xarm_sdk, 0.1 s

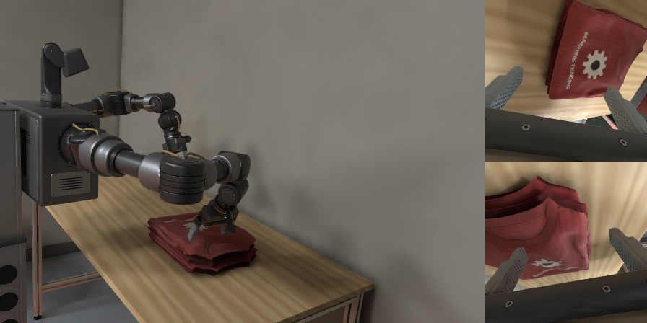R 369 -443 152, 5 53 -85, -100 10 0, 110. L 531 -41 244, -3 -43 -90, -5 -90 43, 110. Base. Camera -435 -1382 665, 69 69 -22, 72 -68 10
right.set_servo_cartesian([368.8, -443.4, 152.5, -180.0, 31.9, -95.5])
right.set_gripper_position(850)
left.set_servo_cartesian([531.0, -41.0, 244.1, 154.3, 0.1, -3.4])
left.set_gripper_position(850)
base.move(0.0, 0.0, 0.0)

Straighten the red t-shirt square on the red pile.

right.set_servo_cartesian([373.5, -449.9, 167.3, -180.2, 30.9, -95.6])
left.set_servo_cartesian([531.1, -40.9, 244.1, 154.3, 0.1, -3.4])
base.move(-0.1, 0.0, 0.0)
